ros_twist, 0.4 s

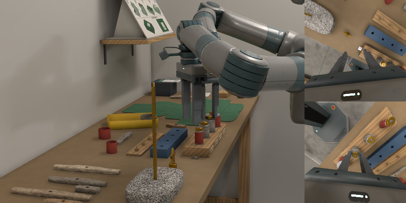R 406 121 892, 0 -1 -100, 80 60 0, 35. L 406 381 943, 0 0 -100, 60 -80 0, 65. Base. Camera 47 1859 1290, 31 -93 -19, -95 -31 -2

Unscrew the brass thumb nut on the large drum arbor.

right_twist: {linear: {x: 0.000, y: 0.000, z: 0.000}, angular: {x: 0.00, y: 0.00, z: 0.00}}
right_gripper: {position: 0.035}
left_twist: {linear: {x: 0.000, y: 0.000, z: 0.000}, angular: {x: 0.00, y: 0.00, z: 0.00}}
left_gripper: {position: 0.065}
cmd_vel: {linear: {x: 0.000, y: 0.000}, angular: {z: 0.000}}
